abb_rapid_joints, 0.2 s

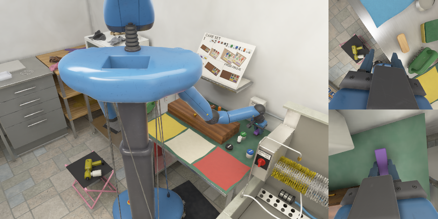R joints 76 31 66 9 -81 -27, 249 -783 903, 22 -25 -94, -76 -65 0, 28. L joints -1 14 114 -1 -109 1, 545 221 1007, 35 0 -94, -1 -100 0, 50. Torso joints 722. Base. Camera -1072 -181 1949, 83 4 -56, 5 -100 0
T_ROB_R: MoveAbsJ [76.3,31.4,66.1,8.9,-80.8,-27.3], vmax, fine, tool0;
T_ROB_R: g_MoveTo 27.6;
T_ROB_L: MoveAbsJ [-1.4,14.5,114.4,-0.9,-109.0,0.5], vmax, fine, tool0;
T_ROB_L: g_MoveTo 50.4;
Set_torso [721.8];
Set_base [0.0,0.0,0.0];

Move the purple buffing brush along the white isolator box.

T_ROB_R: MoveAbsJ [79.0,37.5,55.2,9.7,-76.3,-30.7], vmax, fine, tool0;
T_ROB_R: g_MoveTo 22.9;
T_ROB_L: MoveAbsJ [-1.4,14.5,114.3,-1.0,-109.0,0.5], vmax, fine, tool0;
Set_base [0.0,0.1,0.0];
